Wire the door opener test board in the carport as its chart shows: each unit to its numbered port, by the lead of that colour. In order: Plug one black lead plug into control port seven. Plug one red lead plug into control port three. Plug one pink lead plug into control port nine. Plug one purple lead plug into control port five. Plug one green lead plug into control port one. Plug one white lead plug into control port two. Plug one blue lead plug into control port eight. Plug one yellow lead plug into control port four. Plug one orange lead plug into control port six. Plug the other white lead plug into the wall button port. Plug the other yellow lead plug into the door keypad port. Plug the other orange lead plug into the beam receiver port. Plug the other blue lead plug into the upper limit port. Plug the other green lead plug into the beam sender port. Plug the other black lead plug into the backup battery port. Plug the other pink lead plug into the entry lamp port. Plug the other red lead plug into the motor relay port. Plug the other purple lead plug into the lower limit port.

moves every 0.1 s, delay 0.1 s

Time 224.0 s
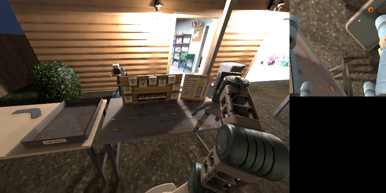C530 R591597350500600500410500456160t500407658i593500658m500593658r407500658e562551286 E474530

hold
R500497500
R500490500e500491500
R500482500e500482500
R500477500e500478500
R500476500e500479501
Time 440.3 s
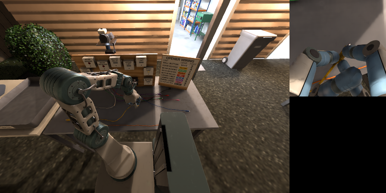C548 R482647369516598509549500413003t500491657i524500657m500513657r524500599e444546308 E410548

R467493528506481493500i500500501
R468493528507481493500
R468492527507481494500
R469492527507481494500
R469493528508480495500
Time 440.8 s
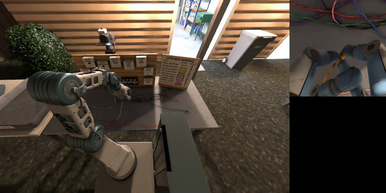C548 R465643385523594527577500436003t500491657i525500658m500513657r524500599e438546306 E410548

R468493528509480496500
R468493528509481496500
R469493527509481497500
R469493527509480498500
R470493528510481498500
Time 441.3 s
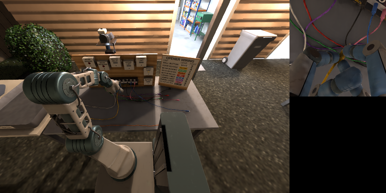C548 R447639400517586548595500468003t500491657i525500658m500513657r524500599e435547307 E410548

R472495528510482499500
R476501528508484500500
R481506527506487500500
R487512525504491500500
R492515522503495501500
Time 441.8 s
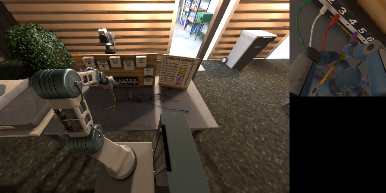C548 R432638416501578563600500499003t500491657i525500658m500513657r524500599e435549314 E410548

R496517520502497501500
R499517518
R499515514
R500512509
R501506504501500500500
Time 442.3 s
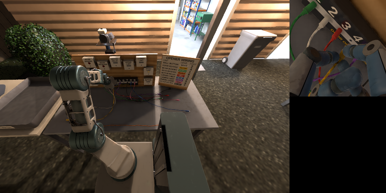C548 R430647426497576565600500504003t500491657i525500658m500513657r524500599e435553327 E410548

hold
R500500500
hold
hold
R501502503499501500500
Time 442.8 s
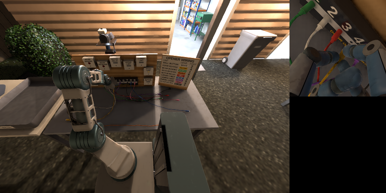C548 R430649428497575566600500504003t500491657i525500658m500513657r524500599e435554329 E410548

R501504506497501500500
R502505508496502500500
R502506508497502500500
R502506506498501500500
R503505504
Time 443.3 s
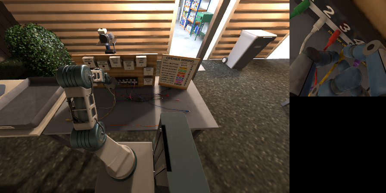C548 R430651431499578562600500502003t500491657i525500658m500513657r524500599e435556333 E410548

R503504503
R502504503
R502505503
R502504502
R501502503
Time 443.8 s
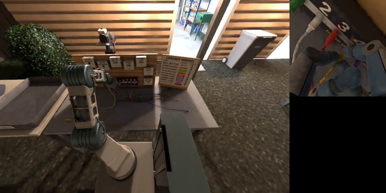C548 R432654433499579561600500501003t500491657i525500658m500513657r524500599e436558336 E410548

R501502504i498500499
R500501505i497500499
Ri496500499
Ri495500500
Ri494500500
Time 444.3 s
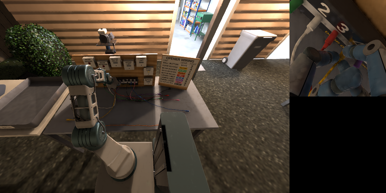C548 R432654434499579562600500501003t500491657i525500657m500512656r524500599e436558337 E410548

hold
hold
R501502504
R501502505
R501502506499499500500
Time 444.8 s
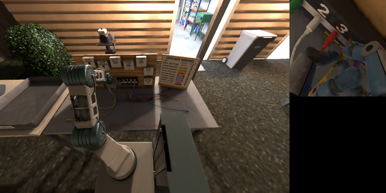C548 R432653434499578562600500501003t500491657i524500659m500512656r524500599e436558337 E410548

R501501507
R500501508500498500500
R500501508
R500500509500499500500
R500500509500499500500i501500498
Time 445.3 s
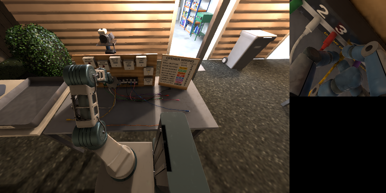C548 R432653435498579562600500504002t500491657i523500658m500512656r524500599e436558338 E410548

Ri505500499
R500500506i506500499
Ri504500499
Ri499500500
Ri496500501
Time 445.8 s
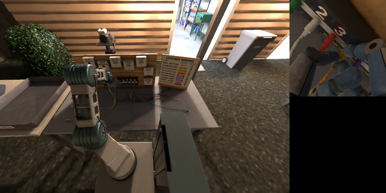C548 R432653436497579561600500505002t500491656i527500656m500512656r524500599e437559339 E410548

R500499504
R500499502i498500500
R500500500i499500500
R500500499
hold
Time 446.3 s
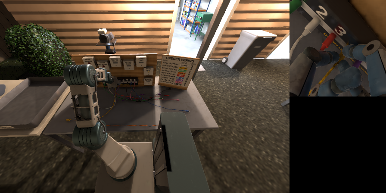C548 R432653435497579561600500504003t500491657i525500658m500512656r524500599e437558338 E410548

Ri498500499
Ri497500499
hold
Rt500491500i499500500m500506500
Rt500491499i501500500
Rt500491499m500506500
Rt500495500m500506500
Rt500499501
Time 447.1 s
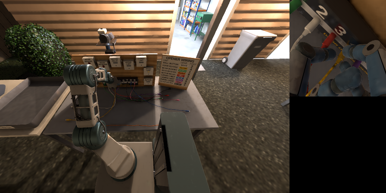C548 R432653435497579562600500505018t500481656i525500657m500518656r524500599e437558337 E410548

Rt500501501m500502500
Rt500502501
hold
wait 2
R501496496
R501490491
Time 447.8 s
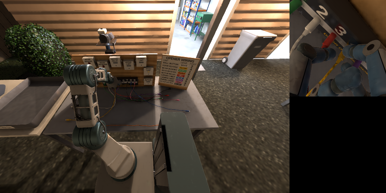C548 R432653435497579562600500505020t500482657i525500657m500521656r524500599e437558337 E410548

R500480483500499500500t500499500i499500500m500499500
R499474475498497500500m500499501
R496475464495491499500t500498500
R491480456492484499500
R488487453489479498500
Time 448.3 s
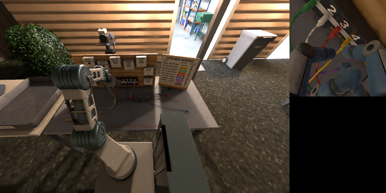C548 R431643424494580559599500511020t500481657i524500657m500520657r524500599e438551325 E410548

R487493453488477497500
R486497454488476496500
R486500454489475495500
R485502454489475494500
R484504454489476493500
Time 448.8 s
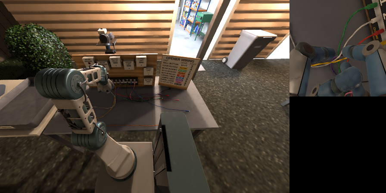C548 R423639398479591537586499551021t500480657i524500657m500520657r524500599e439546311 E410548

R484506453490476492500
R484506453491475492500
R484506453491475491500
R483507453492476490500
R483507453494476489500
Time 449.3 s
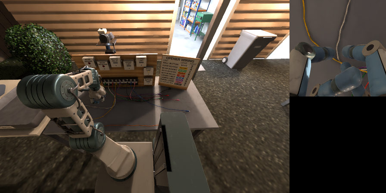C548 R415642372482598512555499584021t500480657i524500657m500520657r524500599e437545301 E410548

R483507452495476489500
R483509454496477489500
R485513457497479489500
R489521467498484492500
R494528478499489495500
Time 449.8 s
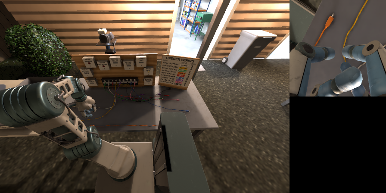C548 R407647347500600501515499599021t500480657i524500657m500520657r524500599e433545290 E410548

R498531489499494497500
R499528495
R500522498500499500500
R501515499
R501508499
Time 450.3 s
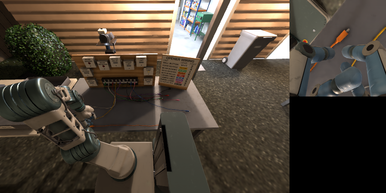C548 R405662341505600500504500600021t500480657i524500657m500520657r524500599e427546296 E410548

hold
hold
hold
Rt500504500i506500499m500496500
hold
Ri507500499m500496500
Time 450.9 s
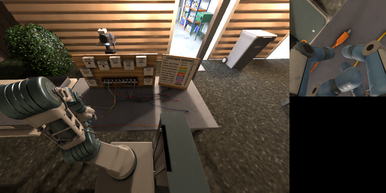C548 R405664340505600500503500600019t500481657i525500657m500520657r524500599e426547297 E410548

Ri509500500
Ri510500501
Ri511500501
hold
hold
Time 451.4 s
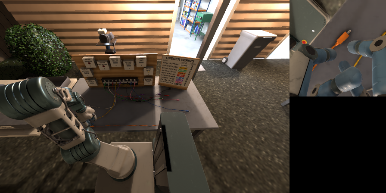C548 R405664340505600500503500600013t500484657i538500657m500516657r524500599e426547297 E410548

hold
R499505498500499500500
R497510495500498500500i501500500
R496513494500497500500e490504503
R496514493500497500500e488505502
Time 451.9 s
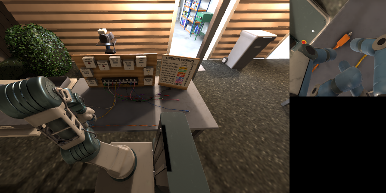C548 R405666339505600500502500600013t500484657i542500657m500516657r524500599e425547298 E410548

R497512495500498500500e491505502
R498508499
R499505500
R499504500
hold
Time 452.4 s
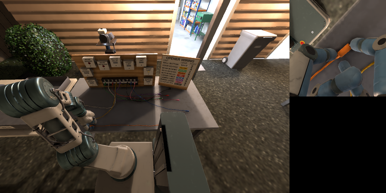C548 R403672338505600500499500600013t500484657i543500657m500516657r524500599e421549300 E410548

hold
hold
Ri499500500
hold
hold
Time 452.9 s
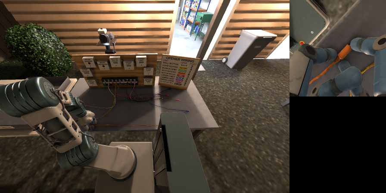C548 R403672338505600500499500600013t500484657i543500657m500516657r524500599e421549301 E410548

Ri499500501
Rt500504500m500495498
hold
Rt500504500i499500500
Rt500506498i500500499m500496498
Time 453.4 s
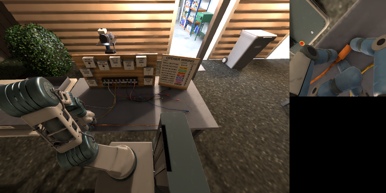C548 R403672338505600500499500600007t500487657i543500658m500513656r524500599e421549301 E410548

Rt500506498i502500499m500496499
Rt500507497
Rt500507497m500496498
Ri499500500m500495498
Ri499500500m500494497
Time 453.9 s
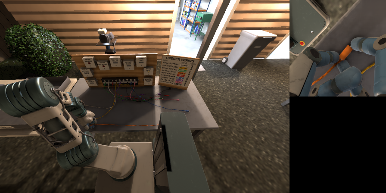C548 R403672338505600500499500600003t500491656i544500657m500513657r524500599e421549301 E410548

hold
hold
R500496500
R500492500
R500488500
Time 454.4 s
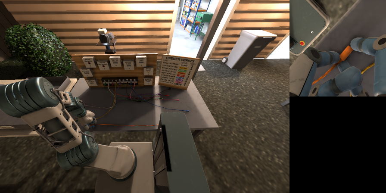C548 R403672338505600500499500600002t500492656i544500657m500513657r524500599e421549300 E410548

R500485500
R500486500
R500490500
R500495500
hold
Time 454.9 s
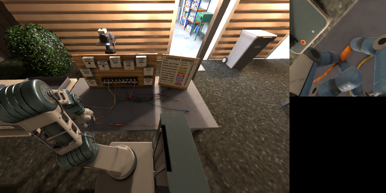C548 R403665338505600500499500600002t500492656i544500657m500513657r524500599e424547295 E410548

hold
Ri491500501
hold
Ri491500500
Ri489500499
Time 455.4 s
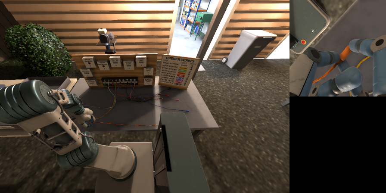C548 R403665338505600500499500600002t500492656i539500658m500513657r524500599e424547295 E410548

Ri488500498
Ri488500497
Ri493500497
hold
hold
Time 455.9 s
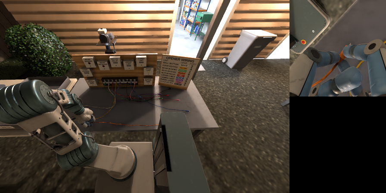C548 R403665338505600500499500600002t500492656i525500656m500513657r524500599e424547295 E410548

Ri497500502
Ri494500501
hold
Ri496500501
Ri499500501
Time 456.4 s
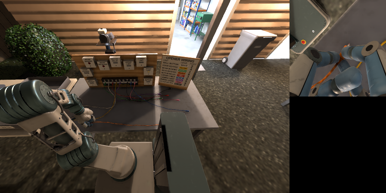C548 R403665338505600500499500600002t500492656i522500657m500513657r524500599e424547295 E410548

Ri502500501
hold
hold
Ri503500499
Ri506500499
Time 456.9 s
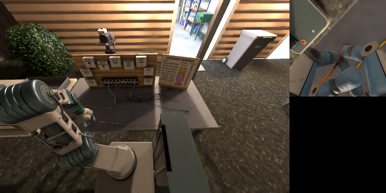C548 R403665338505600500499500600002t500492656i523500658m500513657r524500599e424547295 E410548

Ri506500499
Ri505500499
Ri499500500
Ri497500501
hold
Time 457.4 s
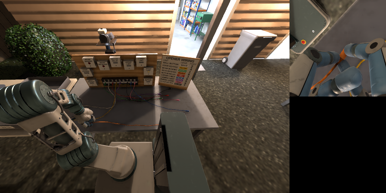C548 R403665338505600500499500600002t500492656i529500657m500513657r524500599e424547295 E410548

Ri493500500
Ri492500500
Ri492500500
Ri491500498
Ri493500497
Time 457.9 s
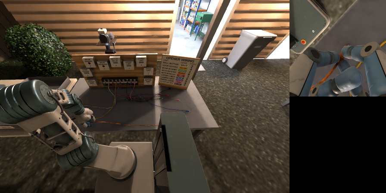C548 R403665338505600500499500600002t500492656i522500659m500513657r524500599e424547295 E410548

Ri497500498
hold
hold
hold
hold
